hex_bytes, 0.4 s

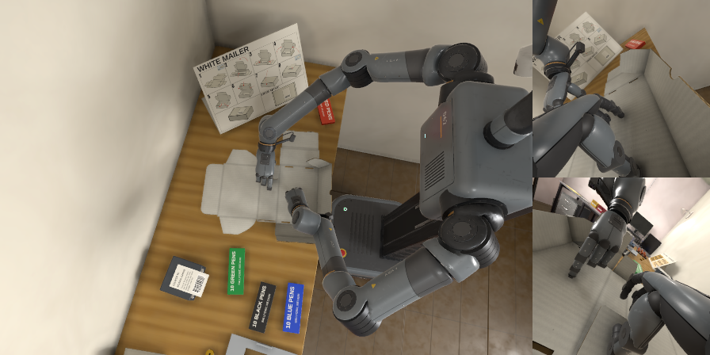R -2 1282 437, -3 98 -21, -16 -21 -97, 27, tips 17 16 107, 27 76 108, 6 44 75, -13 40 67. L 109 1291 346, 0 100 1, 23 1 -97, 56, tips 16 3 124, 28 -94 125, 6 -44 73, -13 -41 66. Base. Camera 1309, -1 94 33, 100 1 0

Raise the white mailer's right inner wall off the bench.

7C66484D3800800800B7A80080080080080080080080080080080080080080080080080080065E800800800800800800800800800800800800800800800
